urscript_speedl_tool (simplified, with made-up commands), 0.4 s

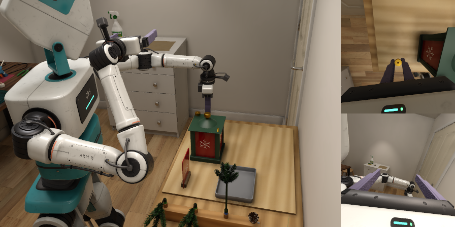R -143 319 1086, 23 7 97, 97 -9 -22, 128. L 125 806 1362, -1 100 0, -13 0 -99, 24. Base. Camera 924, -3 50 86, 100 7 0

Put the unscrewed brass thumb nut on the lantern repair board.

right: speedl(in_tool([0.000, 0.000, 0.000, 0.00, 0.00, 0.00]), a=5)
right: rq_move(0)
left: speedl(in_tool([-0.004, -0.017, 0.185, 0.01, 0.02, 0.32]), a=5)
left: rq_move(255)
set_base([0.000, 0.000, 0.000])
